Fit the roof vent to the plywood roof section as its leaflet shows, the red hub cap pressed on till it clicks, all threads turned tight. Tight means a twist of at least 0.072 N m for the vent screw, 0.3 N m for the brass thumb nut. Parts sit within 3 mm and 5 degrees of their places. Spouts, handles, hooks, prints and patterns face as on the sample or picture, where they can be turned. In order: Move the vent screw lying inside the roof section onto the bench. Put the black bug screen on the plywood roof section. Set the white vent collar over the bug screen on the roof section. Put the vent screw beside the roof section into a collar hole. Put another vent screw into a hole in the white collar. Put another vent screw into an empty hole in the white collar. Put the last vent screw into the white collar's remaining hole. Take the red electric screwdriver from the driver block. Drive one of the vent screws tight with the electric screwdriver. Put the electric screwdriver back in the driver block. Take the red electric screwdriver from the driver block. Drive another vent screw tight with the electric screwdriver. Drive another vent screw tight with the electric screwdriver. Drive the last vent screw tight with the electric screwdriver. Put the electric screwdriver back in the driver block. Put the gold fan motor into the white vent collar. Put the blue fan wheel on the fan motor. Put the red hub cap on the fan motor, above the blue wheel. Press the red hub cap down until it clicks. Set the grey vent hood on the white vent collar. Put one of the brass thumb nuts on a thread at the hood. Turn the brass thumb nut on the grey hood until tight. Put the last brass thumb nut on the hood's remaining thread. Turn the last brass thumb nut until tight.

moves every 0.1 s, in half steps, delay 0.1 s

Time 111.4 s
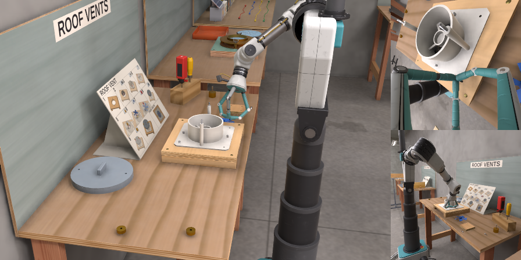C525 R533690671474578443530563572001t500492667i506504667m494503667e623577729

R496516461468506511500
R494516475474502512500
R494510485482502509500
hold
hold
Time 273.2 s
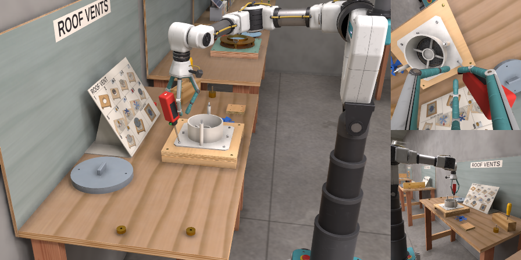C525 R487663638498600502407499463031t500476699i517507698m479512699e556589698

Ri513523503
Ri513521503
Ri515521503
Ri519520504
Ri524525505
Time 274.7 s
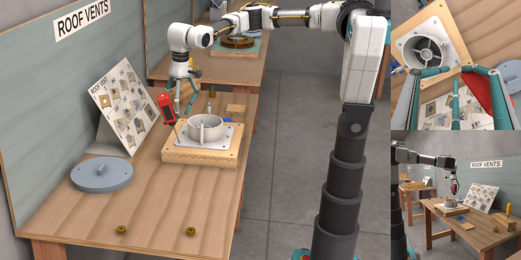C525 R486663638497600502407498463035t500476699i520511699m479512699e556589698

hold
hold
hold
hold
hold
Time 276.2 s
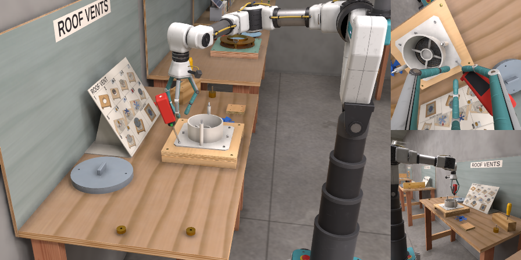C525 R486663638497600502407498464035t500476699i521512699m479512699e556589698

hold
hold
hold
hold
hold
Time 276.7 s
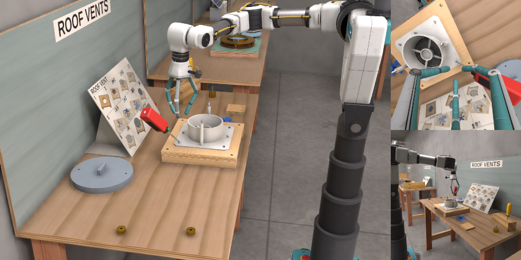C525 R486663638497600502407498464036t500476699i521513699m479512699e556589698

hold
hold
hold
hold
hold
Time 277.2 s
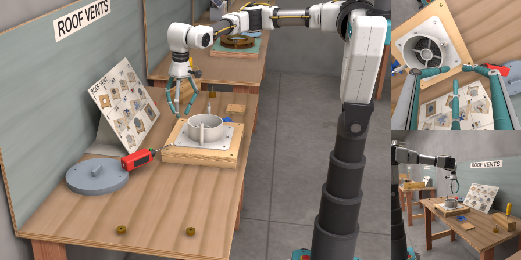C525 R486663638497600502407498464036t500476699i521513699m479512699e556589698

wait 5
R502498496500496500500t500499500i501500500m499501500
R503498490500482500500t500493500i506503500m494504500
R505498484500464500500t500488500i511506500m490507500
R508498474500444497500t500484500i514508500m486508500
R509498468500430497500t500485500i514508500m487508500
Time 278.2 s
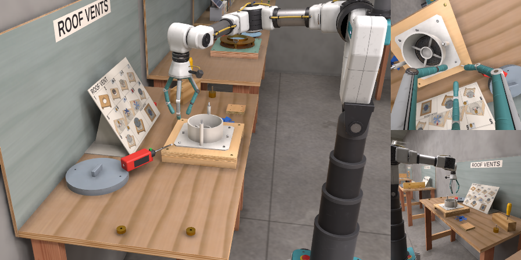C525 R486663636498600501414499449060t500463699i531518699m469518699e556589697

R509498466500420497500m491505500
R509498466500416497500
R509498466500414497500e490492483
R509498466501414494500e488492477
R508498464501414494500e487490475
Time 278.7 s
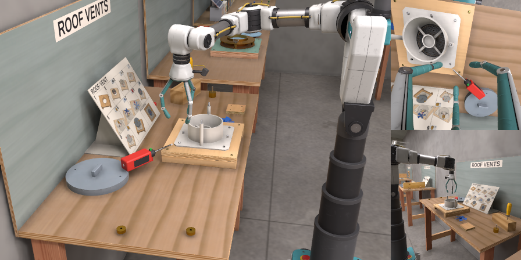C525 R488663630499600501450500413080t500454699i540523699m460523699e554588694

R510498463501414494500e485490474
R508498464500414497500
R510496463500414497500
R510498463500416497500
R508498464500416497500
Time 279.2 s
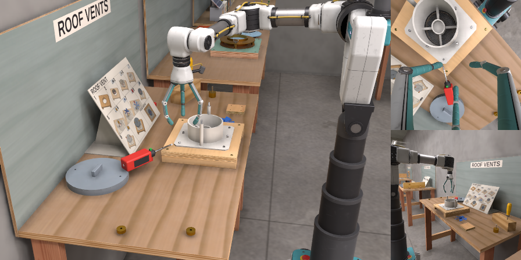C525 R490663622502600502514501401080t500454699i540523699m460523699e551586688

R508498464499416496500
R508498467499420496500
R509498471500432497500
R508498477500448497500
R506498485502468499500
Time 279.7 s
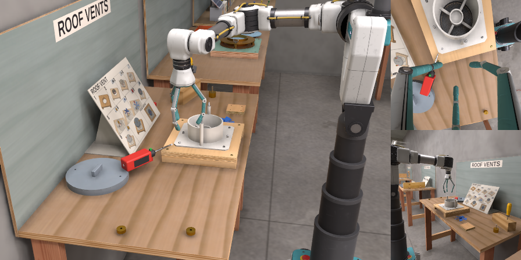C525 R491663617503600503561500421080t500454699i540523699m460523699e549586684

hold
hold
hold
hold
B501500500
B507504499
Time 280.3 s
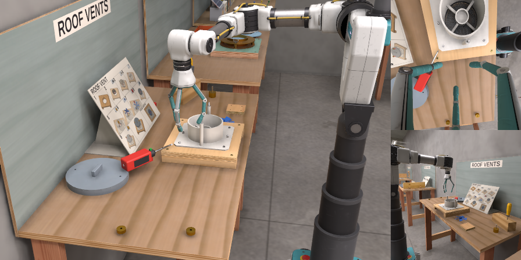C525 R491663616503600503567500425080t500454699i540523699m460523699e549586683

R500498497 B519509499
B533516498
B544521497
B550525496
B552525497
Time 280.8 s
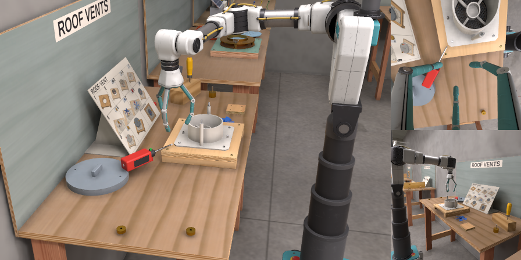C525 R475663613503600503566500425080t500454699i540523699m460523699e530586678

B549523497
B542519497
B532514498
B519508499
hold
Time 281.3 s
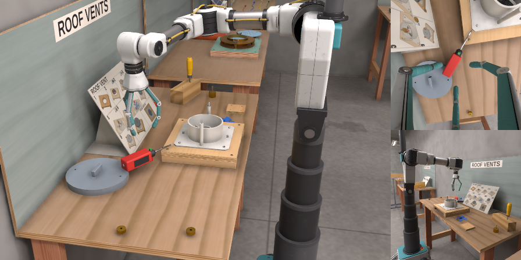C525 R450663608504600504565500424080t500454699i540523699m460523699e509586675

hold
hold
hold
hold
hold
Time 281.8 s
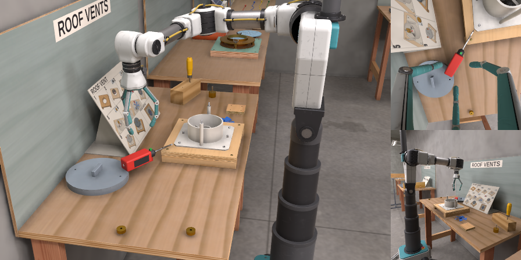C525 R450663610503600503565500424080t500454699i540523699m460523699e509586675

hold
hold
hold
hold
hold
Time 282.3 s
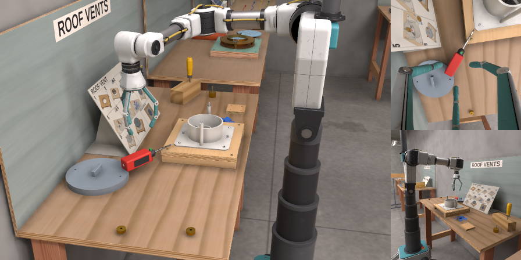C525 R450663609504600503565500424080t500454699i540523699m460523699e509586675

R502516493
R502538489
R500566483500498500500
R497584480
R499590481
R500588483
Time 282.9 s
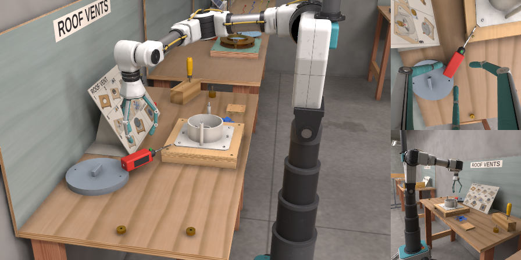C525 R450674607504600503566500425080t500454699i540523699m460523699e509593672

R500580487
R502574493
R503566498e502532486
R500556497e502522489
R500544497e502520489
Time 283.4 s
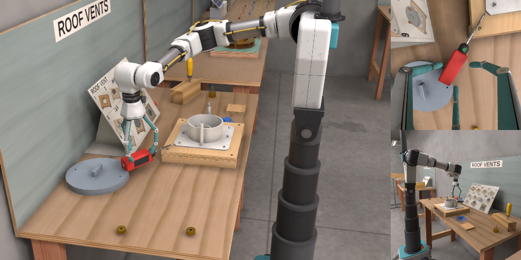C525 R450688605504600503566500425080t500454699i540523699m460523699e509600669

R500534497e501516492
R502520499500500500500e501512494
hold
hold
hold
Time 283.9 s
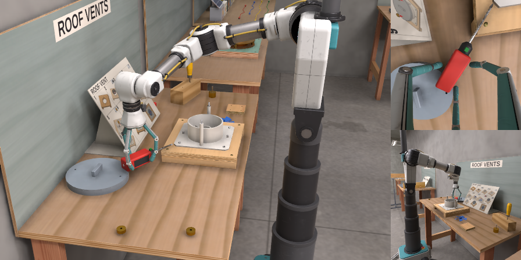C525 R449695605504600503566500425080t500454699i540523699m460523699e510603667

hold
R500498500t500505500i495497500m505497500
R498498501t500511500i490494500m510494500
Rt500512500i490494500m510494500
Rt500512500i490494500m510494500
Rt500504499i495497499m505497499
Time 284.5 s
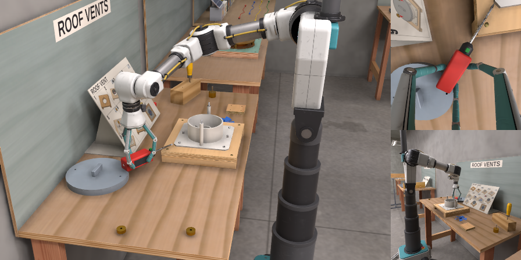C525 R449695606504600503566500425056t500465700i530518699m470518699e510603667

Rt500515496i482489495m519488495
Rt500529491i465479487m535478486
Rt500538487i459474482m541473481
Rt500539486i470474485m530473484
Rt500544484i479471487m522471487
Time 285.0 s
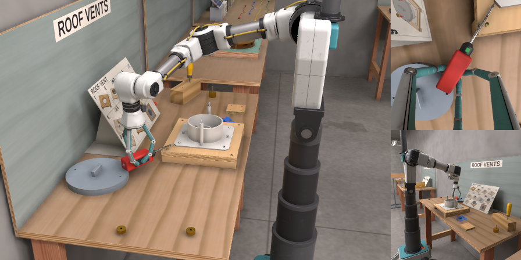C525 R449696606504600503566500425032t500467698i508515695m492515694e510603667

Rt500538488i489472492m512472492
Rt500535490i494473494m507473494
R502494499t500532491i499475496m502474496
R502494499t500528493i505477498m496476498
Rt500526494i508481499m493480499
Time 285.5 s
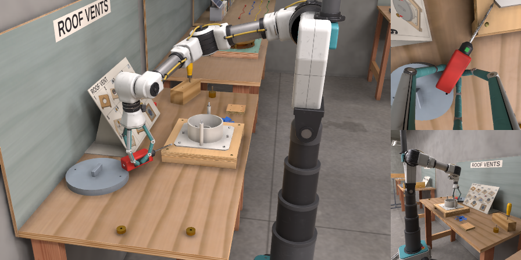C525 R449695606504600503566500425032t500465699i510514696m491514696e510603667

Rt500525494i508484499m492483499
Rt500524494i508486499m492485499
Rt500524495m492486500
Ri507485499m493485499
Rt500528493i505482498m495481498
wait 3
Rt500550482i494473493m506472493
Rt500562472i479465483m521464483
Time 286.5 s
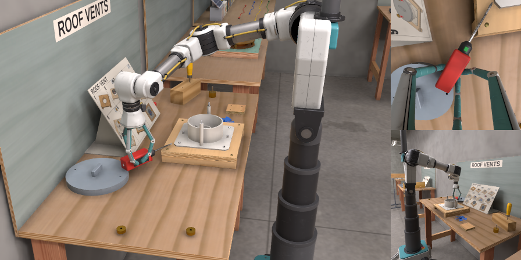C525 R449695606504600503566500425033t500464699i511512696m489513696e510603668

Rt500559474i479464483m520463482
Rt500554479i481463484m518462483
Rt500555478i484464484m516463484
hold
Ri486466485m516466485
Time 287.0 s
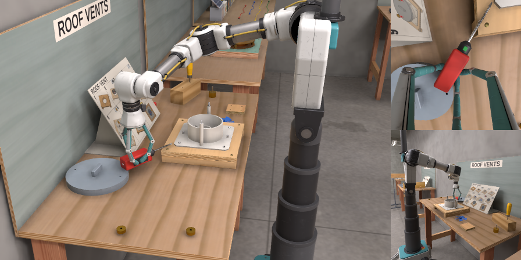C525 R449695606504600503566500425030t500461699i509509696m491509696e510603668

Rt500556480i464475476m537475476
R500494497
R500490497
R500484497i469470477m529470478
R500478497
